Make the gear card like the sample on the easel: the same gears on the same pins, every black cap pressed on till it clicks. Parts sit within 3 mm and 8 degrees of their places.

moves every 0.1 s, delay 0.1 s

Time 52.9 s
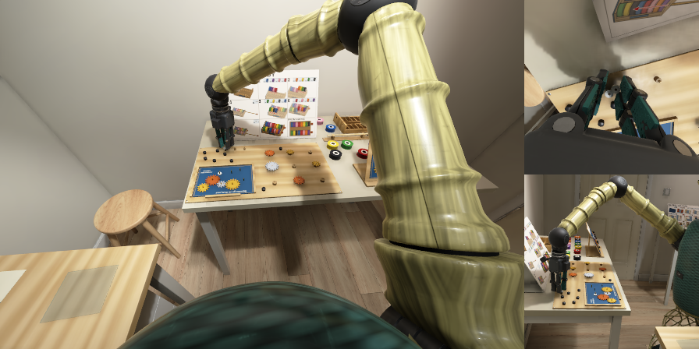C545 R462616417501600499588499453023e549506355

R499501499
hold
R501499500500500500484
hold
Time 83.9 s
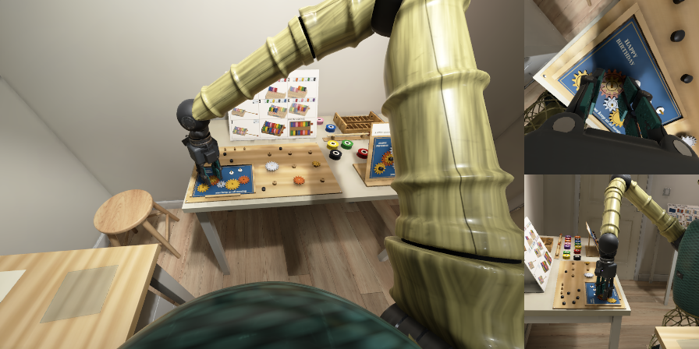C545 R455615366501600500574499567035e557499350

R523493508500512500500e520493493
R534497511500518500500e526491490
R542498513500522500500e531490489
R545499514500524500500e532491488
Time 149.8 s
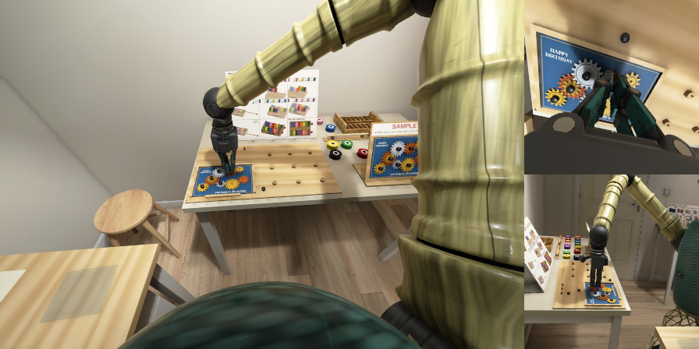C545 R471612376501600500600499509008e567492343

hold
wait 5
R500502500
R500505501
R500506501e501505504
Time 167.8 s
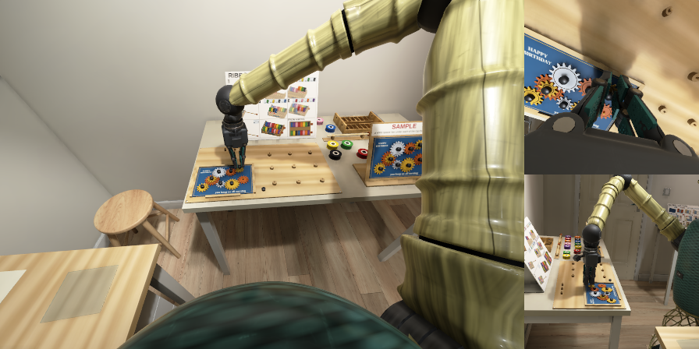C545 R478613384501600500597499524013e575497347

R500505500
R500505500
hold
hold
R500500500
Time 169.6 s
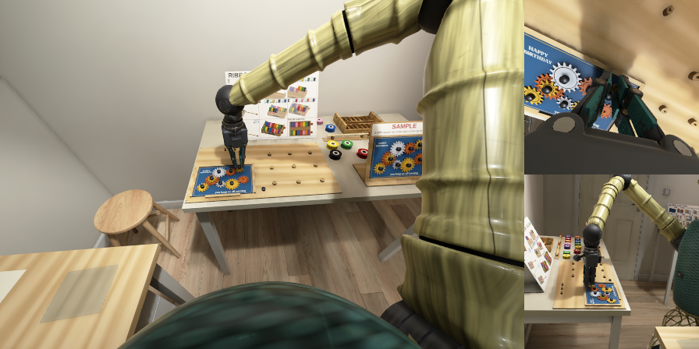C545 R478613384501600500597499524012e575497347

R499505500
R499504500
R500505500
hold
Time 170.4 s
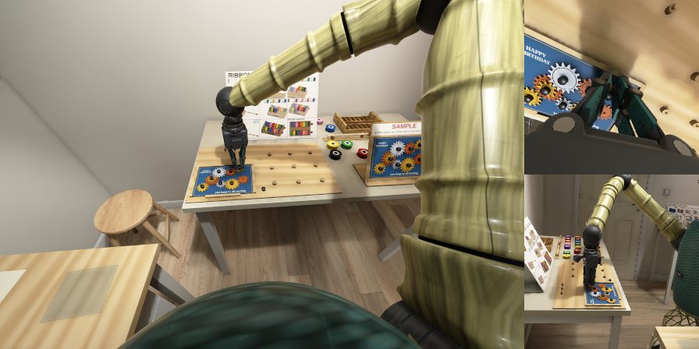C545 R478614384501600500597499524012e575498347

hold
R499499500
hold
hold
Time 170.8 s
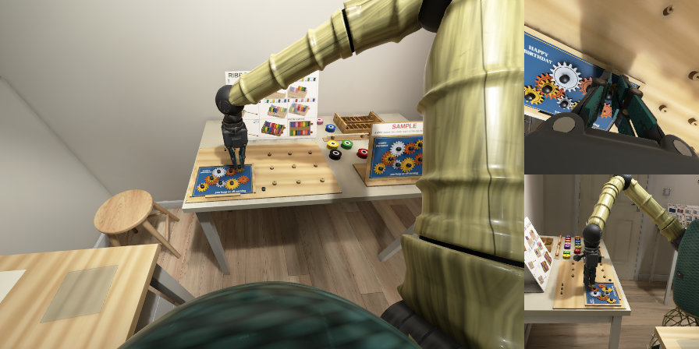C545 R478613384501600500597499524012e575497346

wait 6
R500501500
R500503501
R500504501
R500504500
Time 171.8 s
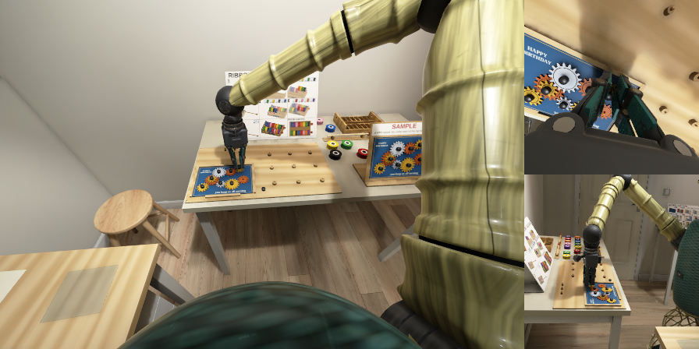C545 R478614384501600500597499524012e575497347

R499504499
R499505499
hold
hold
R500500499
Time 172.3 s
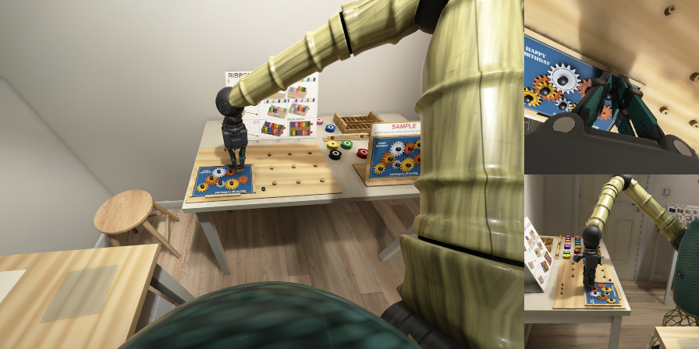C545 R478614384502600500597499524012e574497347

R500496499
R500495500
hold
hold
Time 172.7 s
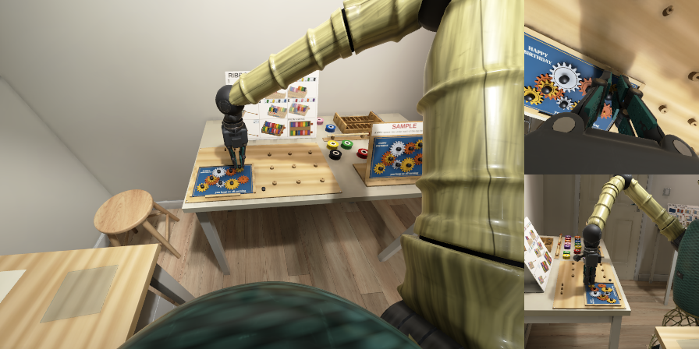C545 R478613384501600500597499524012e575497346

hold
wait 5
R500501499
R500502498
R500504499e502505503
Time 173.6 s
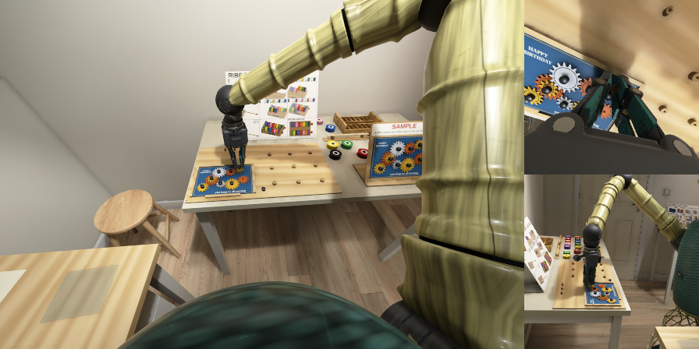C545 R478613384501600500597499524012e575497346

R499505500e502505504
R500505500e500503502
R500505500e499501501
Re499502501
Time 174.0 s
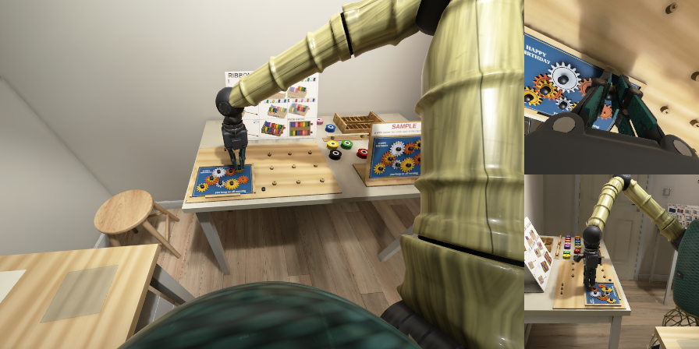C545 R478614384501600500597499524012e575498347

hold
hold
hold
R500500500
R500496500
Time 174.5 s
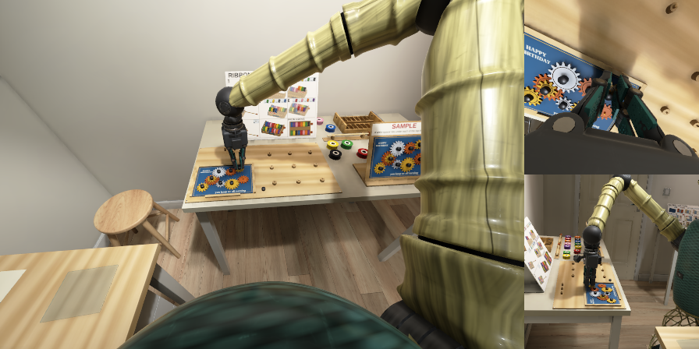C545 R478614384501600499597499524012e575498347

R500495500
hold
hold
hold
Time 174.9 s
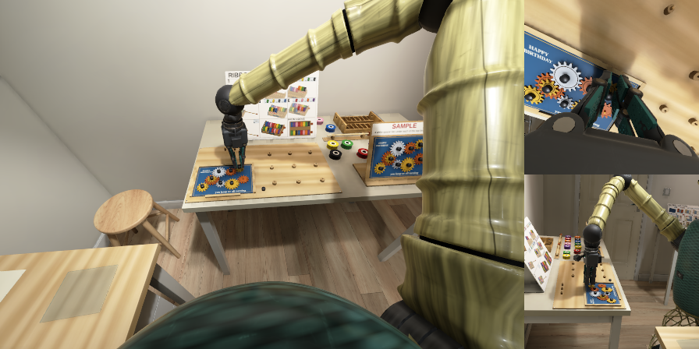C545 R478613384501600500597499524012e575497346

hold
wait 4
R500501501
R499502502
R499504502
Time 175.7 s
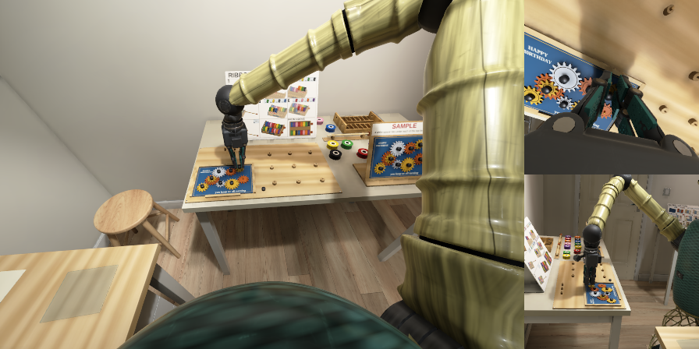C545 R478613384501600500597499524012e575497347

R500504501
R500504500
R500504499
hold
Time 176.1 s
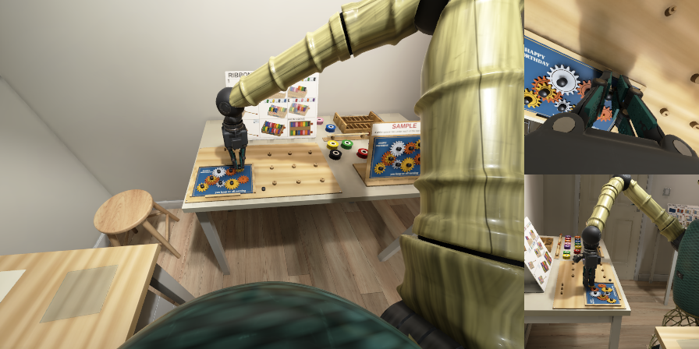C545 R478615384501600500597499524012e575498347

hold
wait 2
R500500500500500500510
R500500500500500500507
hold
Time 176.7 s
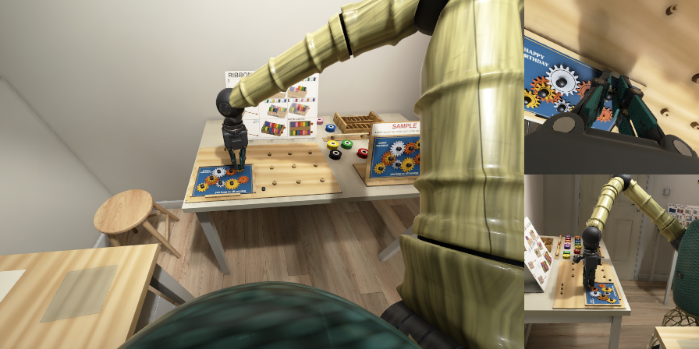C545 R478615384501600500597499524020e575498347

hold
hold
R499496500
R499492500
R500493499
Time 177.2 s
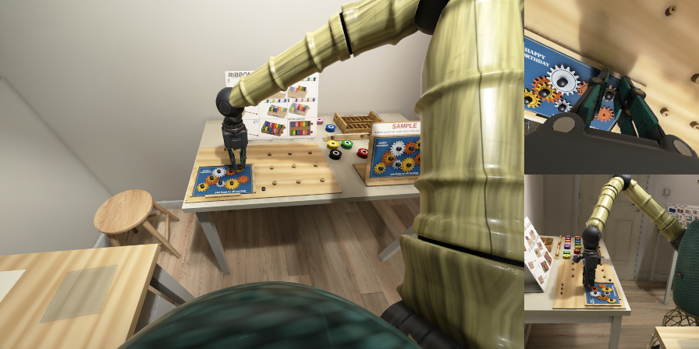C545 R478614384501600500597499524020e575498347

R501496498
hold
hold
R500500500500500500480
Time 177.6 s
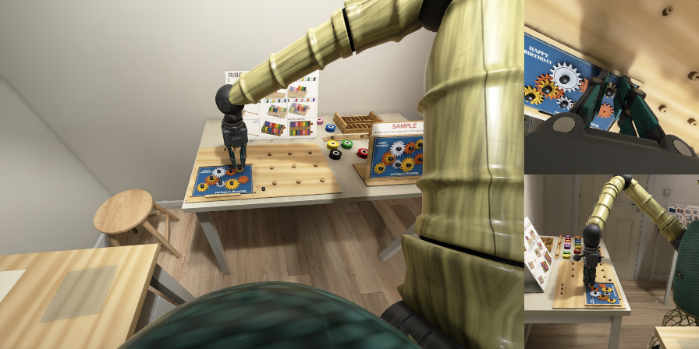C545 R478613384501600500597499524020e575497346

hold
hold
hold
R499501499
R499504499
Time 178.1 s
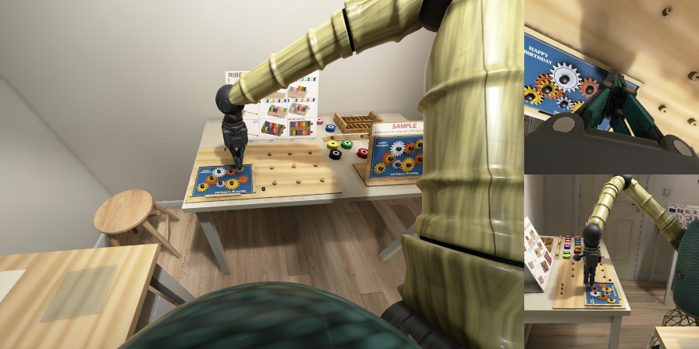C545 R478613384501600500597499524000e575497346

R500507500
R500509500
R500512500e500507506
R500515500e499508507
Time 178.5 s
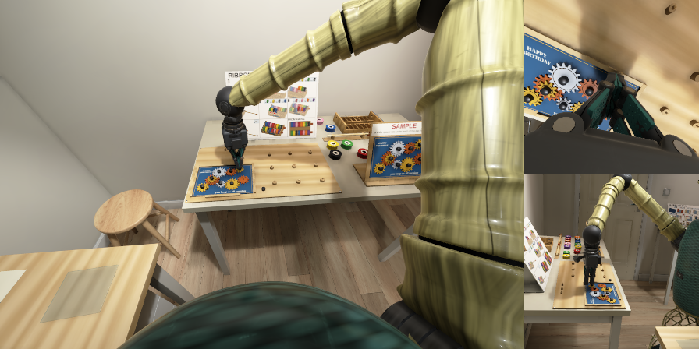C545 R478614384501600500597499524000e574497347

R500517500e497506505
Re496505504
hold
hold
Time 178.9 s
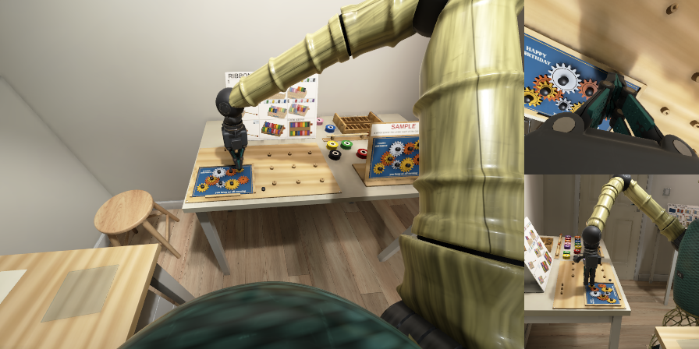C545 R478615384501600499597499524000e575499348

R501506500
R502497498501500500517
R508492491501501500500
R516490482500503500500
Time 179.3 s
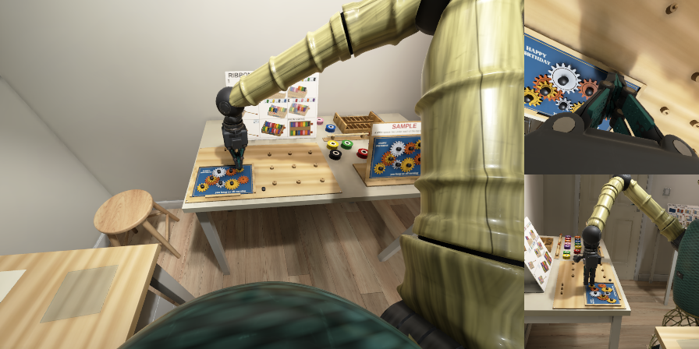C545 R478614383502600499597499524000e575497347

R524494473500504500500e524488484
R528498467500505500500e528488482
R530500465500506500500e528487480
R529499465500506500500e526487479
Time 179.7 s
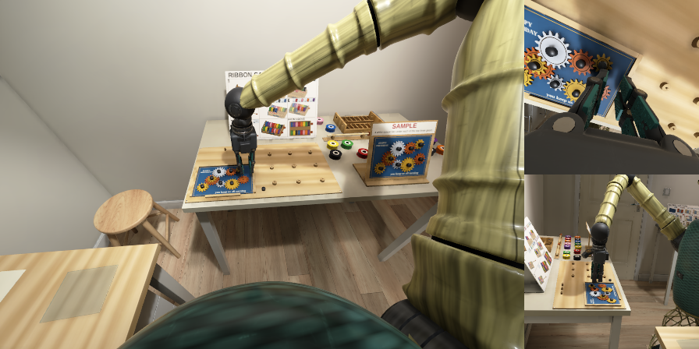C545 R488611373501600499598499519023e585492340

R526499469500505500500e523490481
R522500475499504499500e519493485
R516501482499503499500
R510502488
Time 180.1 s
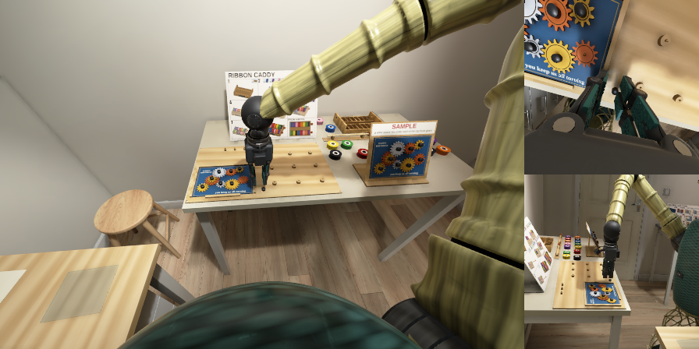C545 R501612358501600500599499510023e596487330

R505501494
hold
hold
R499500500
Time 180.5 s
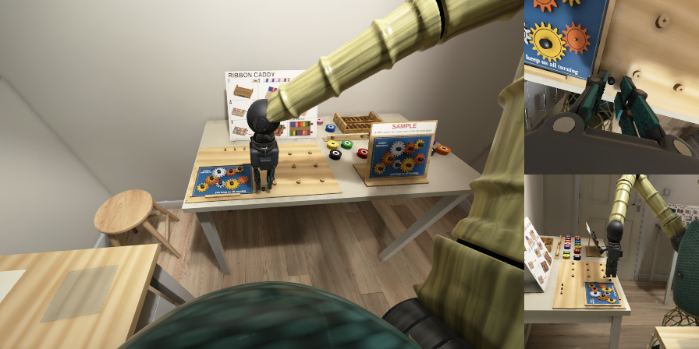C545 R503612356501600499600499509023e597487329

hold
hold
R500508499
R499515499
R499515500500501500500
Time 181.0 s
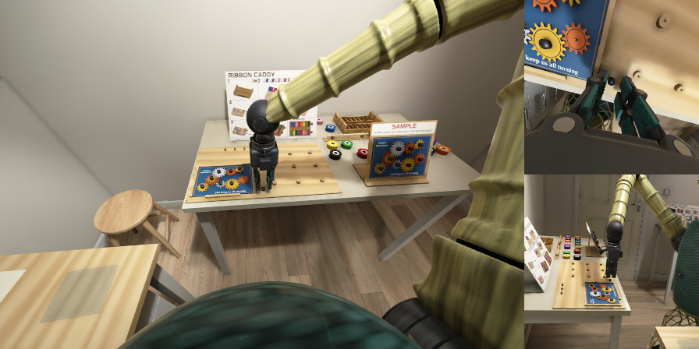C545 R503614356501600499600499510023e595487331

R500511500e498505506
R501506500e501504504
R500502500
hold
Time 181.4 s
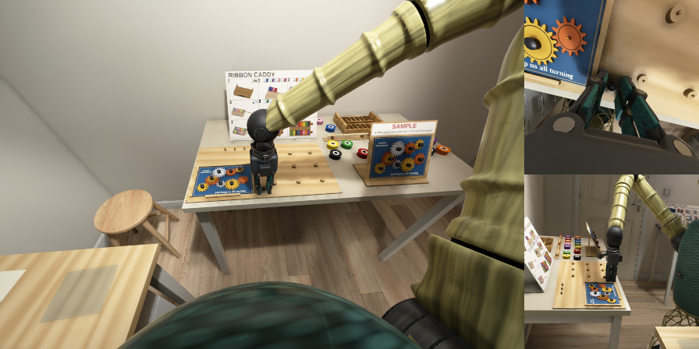C545 R503618356501600499600499509023e594488333

R499499499500500500477
R500500500
hold
hold
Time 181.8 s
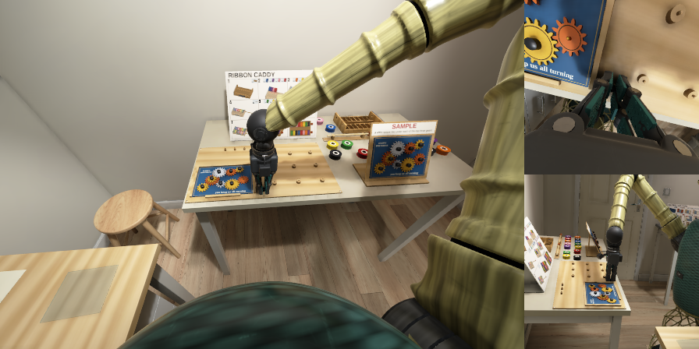C545 R502618356501600499600499509009e594488333

hold
hold
R500490500
R498480501
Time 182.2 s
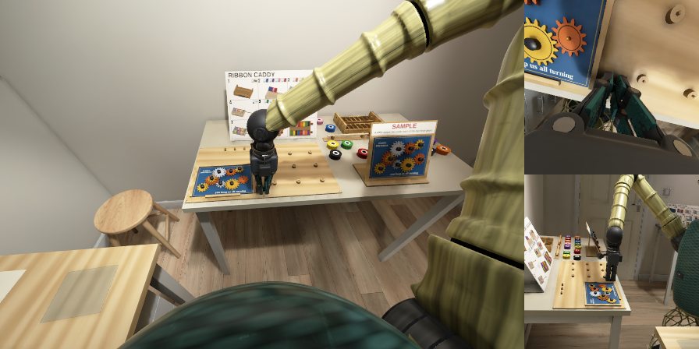C545 R503618356501600499600499509008e595488332

R488480506e498497498
R477488513
R469495518
R467499519
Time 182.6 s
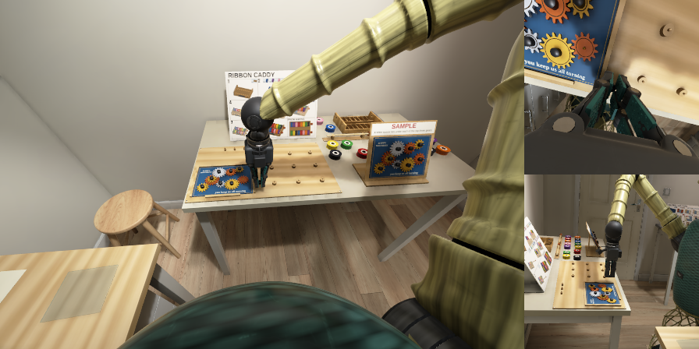C545 R496611360501600499600499509008e589487333

R473503515e476506515
R480506511
R487506507
R492504504
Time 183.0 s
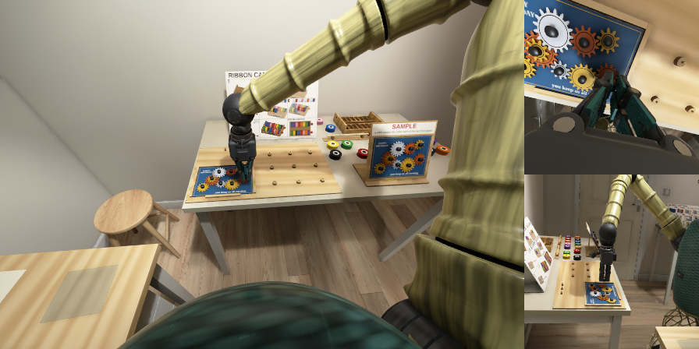C545 R486612366502600499600498509008e581489338

hold
hold
R500500500
hold
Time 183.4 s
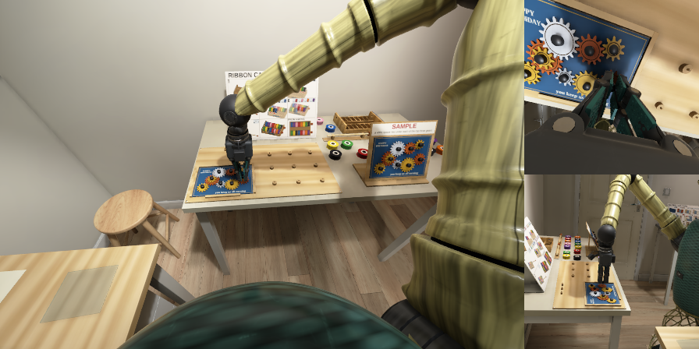C545 R484613367501600499600499509008e579489339

hold
hold
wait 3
R500502500
R500504500
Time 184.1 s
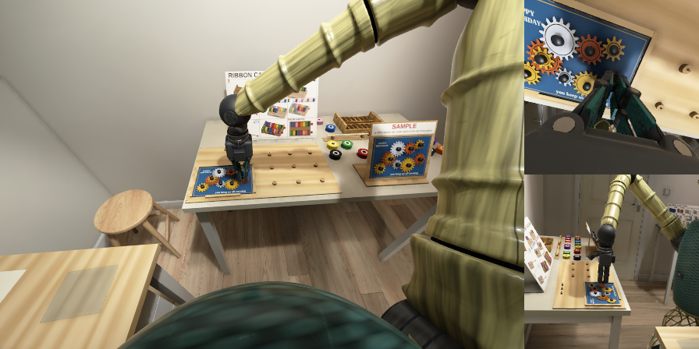C545 R484613367501600499600499509008e579489339

R500505500
R500505500
R500505500
R500504500
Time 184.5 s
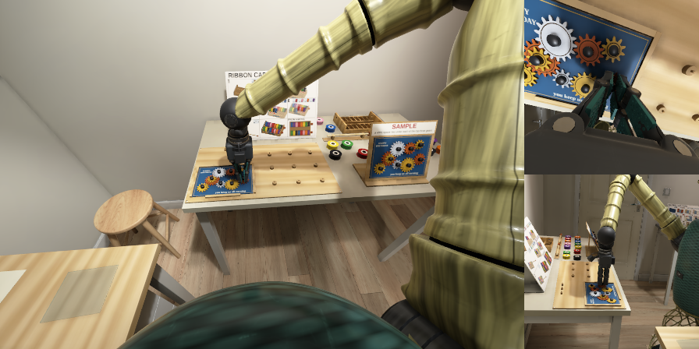C545 R484616367501600499600499509008e578490340

hold
hold
hold
R500500500500500500512
hold
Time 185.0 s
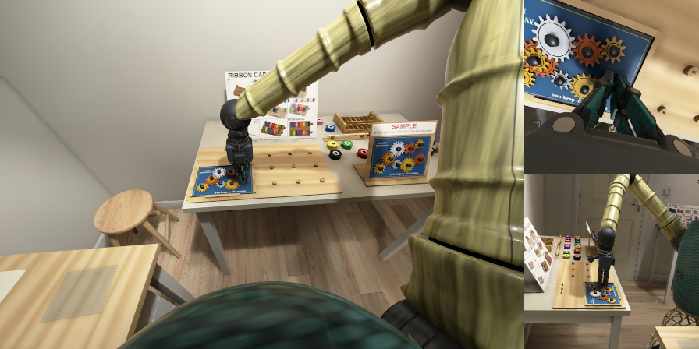C545 R484616367501600499600499509008e578490340

hold
hold
hold
R500496499
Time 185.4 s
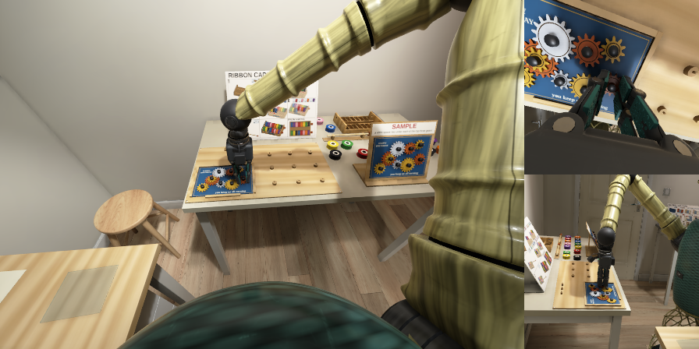C545 R484616367501600499600499509020e578490340

R500492499
R500493500
hold
hold
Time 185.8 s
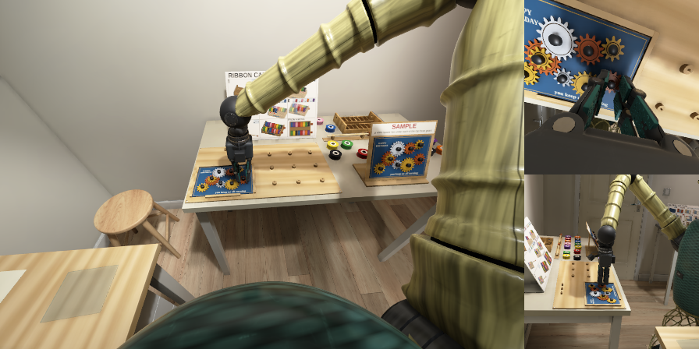C545 R484614367501600499600499509020e578489339

R499500500500500500480
hold
hold
hold
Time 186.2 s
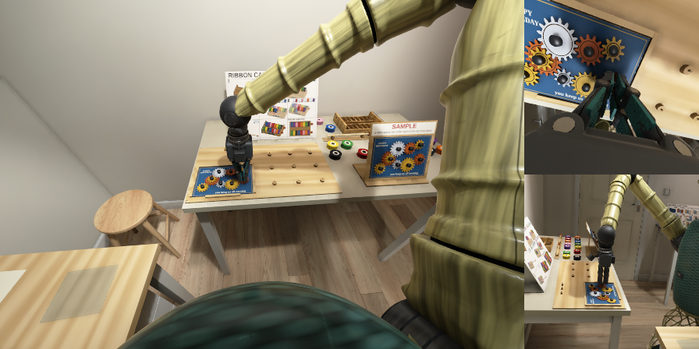C545 R484614367501600499600499509000e578489339

hold
R500503499e502503502
R500507499
R500509500
R500511500
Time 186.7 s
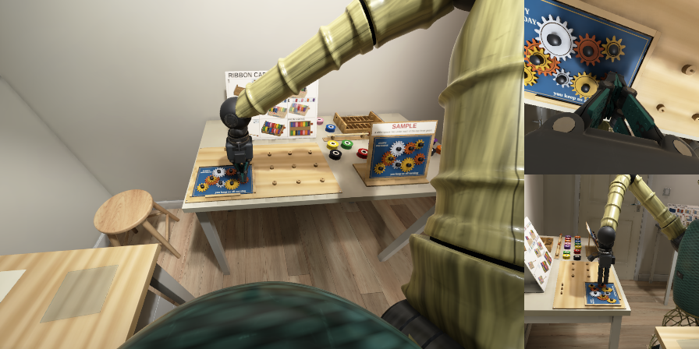C545 R484615367501600499600499509000e578490340

R500514499
R500516499
hold
R500516500
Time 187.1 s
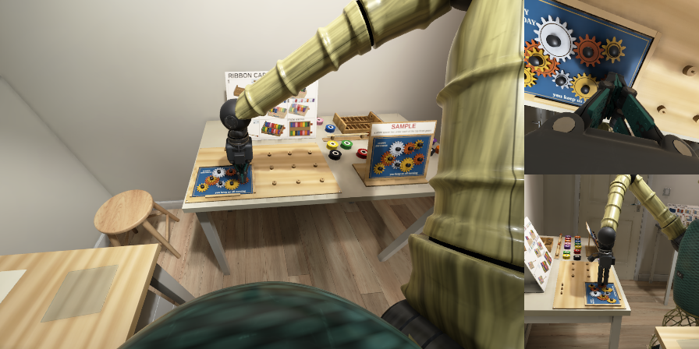C545 R483616367501600500600499509000e577490340

hold
hold
R500506500e502504503
R500496500e506501500
R500492500
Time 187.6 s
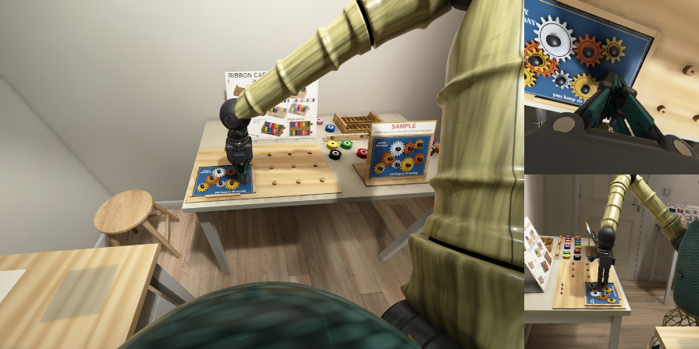C545 R484615367501600500600499509000e578490340

R499490499500500500540
R495486500500500500540
R490480503500500500540
R485472504500500500540e497493494
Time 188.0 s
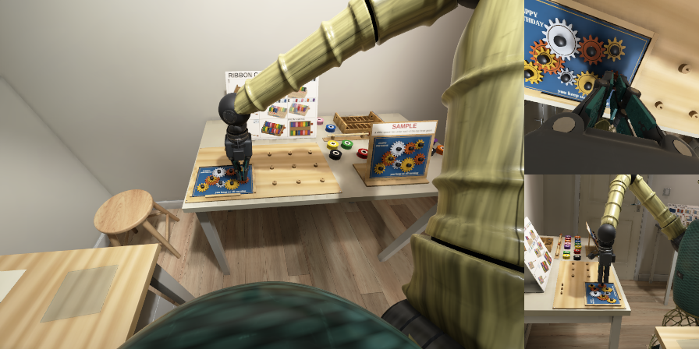C545 R482610367501600499600499509032e578488338

R482466504500500500540e496493494
R484468504500500500540e495493495
R486474504500500500536e495493496
R490482503e495496497
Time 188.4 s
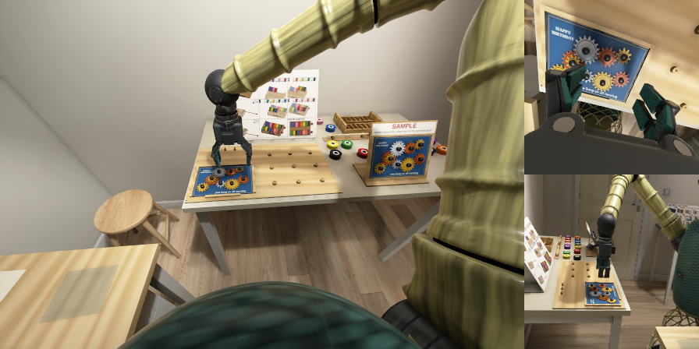C545 R475596369501600499600499509095e576485336

R493487502
hold
R499499500
hold
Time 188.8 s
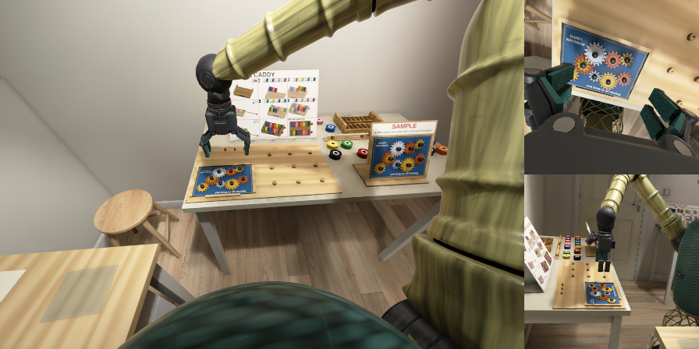C545 R473592370501600499600499509112e575484335

hold
hold
hold
hold
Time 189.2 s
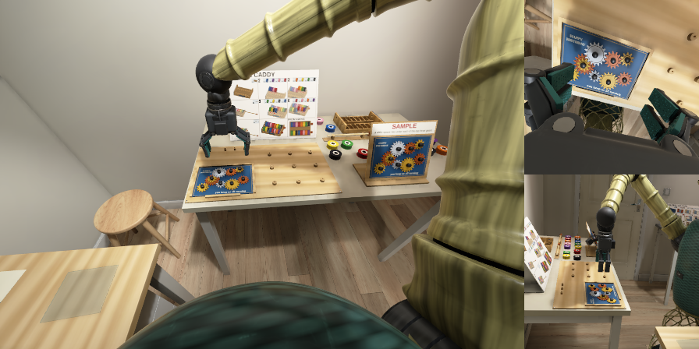C545 R473592370501600499600499509112e575484335

hold
hold
hold
hold
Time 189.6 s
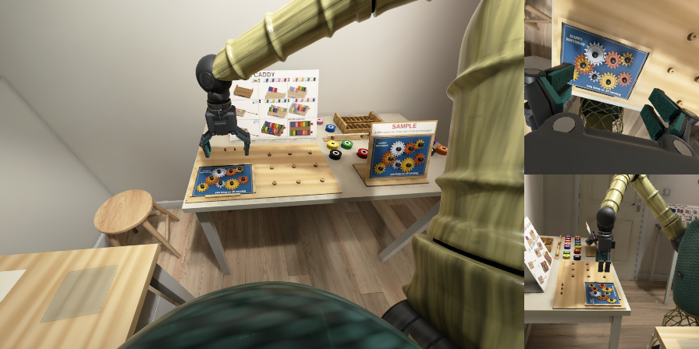C545 R473592370501600499600499509112e575484335

done
